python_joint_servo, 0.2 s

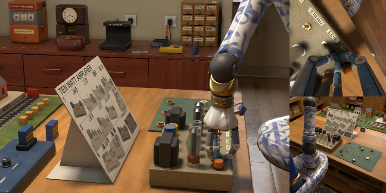R joints -21 25 27 117 -17 41 -53, 349 280 71, 1 1 -100, -37 93 0, 10, tips 0 -15 146, 12 7 145, -10 6 145. Torso joints 511. Base. Camera 341 1435 594, 17 -94 -30, -98 -18 0
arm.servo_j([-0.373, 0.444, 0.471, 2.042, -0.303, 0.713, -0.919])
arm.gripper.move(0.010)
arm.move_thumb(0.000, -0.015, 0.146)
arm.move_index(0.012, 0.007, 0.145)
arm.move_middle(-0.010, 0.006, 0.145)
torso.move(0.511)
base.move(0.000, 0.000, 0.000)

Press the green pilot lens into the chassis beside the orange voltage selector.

arm.servo_j([-0.369, 0.441, 0.474, 2.039, -0.299, 0.721, -0.924])
arm.gripper.move(0.000)
arm.move_thumb(0.000, 0.004, 0.135)
arm.move_index(-0.011, -0.006, 0.129)
arm.move_middle(0.012, -0.007, 0.129)
torso.move(0.510)
